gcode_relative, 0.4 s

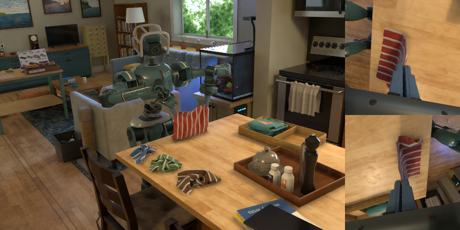R 453 -131 204, -9 50 -86, -100 -2 9, 2. L 450 110 197, -9 -12 -99, 100 1 -9, 3. Base. Camera 1977 -1176 843, -78 53 -33, 57 82 -5

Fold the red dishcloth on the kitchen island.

T1 G91 G1 X40.0 Y1.2 Z-20.9 A-0.8 B1.3 C0.1 S3.0
T2 G91 G1 X40.4 Y1.3 Z-21.8 A0.1 B1.4 C0.4 S3.2
